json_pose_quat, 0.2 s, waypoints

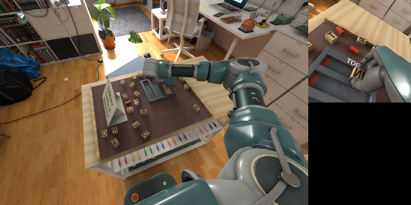R 554 -267 40, 21 1 -98, 0 -100 -1, 14, tips 16 26 124, 15 66 125, 7 45 63, -10 43 56, -22 42 51. Base. Camera 121 -30 550, 54 -21 -81, -36 -93 0
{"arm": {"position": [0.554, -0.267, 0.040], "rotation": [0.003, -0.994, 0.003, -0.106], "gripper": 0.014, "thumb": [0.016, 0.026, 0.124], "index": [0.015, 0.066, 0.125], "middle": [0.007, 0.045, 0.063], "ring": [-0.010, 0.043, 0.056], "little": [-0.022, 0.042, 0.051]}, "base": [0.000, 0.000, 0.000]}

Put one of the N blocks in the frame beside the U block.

{"arm": {"position": [0.554, -0.268, 0.038], "rotation": [0.003, -0.994, 0.002, -0.105], "thumb": [0.015, 0.026, 0.124], "index": [0.015, 0.067, 0.125], "middle": [0.007, 0.044, 0.064], "ring": [-0.010, 0.042, 0.056], "little": [-0.022, 0.041, 0.052]}}
